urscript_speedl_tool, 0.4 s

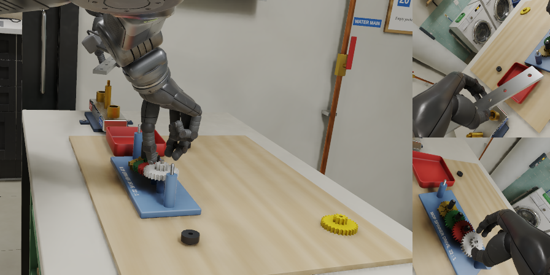R -44 264 799, -1 100 0, 64 1 77, 30, tips 15 25 125, 23 70 126, 6 70 125, -10 40 66, -21 39 60. L -197 174 1155, 0 100 0, -100 0 -1, 23, tips 15 -28 124, 24 -65 126, 6 -66 125, -10 -43 56, -22 -42 51. Base. Camera 355, 3 28 96, 99 -10 0

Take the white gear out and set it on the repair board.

speedl(in_tool([0.000, 0.000, 0.028, 0.00, 0.00, 0.00]), a=5) # right
rq_move(214) # right
set_thumb([-0.001, 0.015, 0.000]) # right
set_index([0.000, -0.016, 0.000]) # right
set_middle([0.000, -0.016, 0.000]) # right
set_ring([0.000, 0.000, 0.000]) # right
set_little([0.000, 0.000, 0.000]) # right
speedl(in_tool([0.000, 0.000, 0.000, 0.00, 0.00, 0.00]), a=5) # left
rq_move(235) # left
set_thumb([0.000, 0.000, 0.000]) # left
set_index([0.000, 0.000, 0.000]) # left
set_middle([0.000, 0.000, 0.000]) # left
set_ring([0.000, 0.000, 0.000]) # left
set_little([0.000, 0.000, 0.000]) # left
set_base([0.000, 0.000, 0.000])
